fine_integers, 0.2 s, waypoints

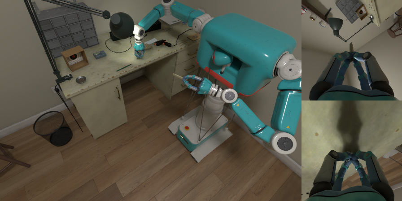R 326 -581 773, -1 -1 -100, 0 100 -1, 4, tips 0 -10 119, 8 0 118, 0 8 119, -7 0 119. L 401 -14 994, 48 -87 7, -4 -10 -99, 3, tips 0 8 123, 5 0 122, 0 -9 123, -5 0 123. Camera 881 372 1540, -37 -52 -77, -82 57 1
32578,-58116,77319,56,-31305,145,395,0,-980,11923,781,0,11802,0,756,11892,-730,0,11852,40068,-1442,99408,-5619,18725,-20476,345,0,815,12253,542,0,12224,0,-870,12292,-522,0,12302

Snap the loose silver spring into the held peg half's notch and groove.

32578,-58118,77320,52,-31320,160,0,0,-783,11926,430,0,11709,0,414,11727,-440,0,11712,40067,-1442,99408,-5622,18726,-20477,0,0,-1489,10555,-2458,-500,9624,-100,2830,8792,2978,-400,8902
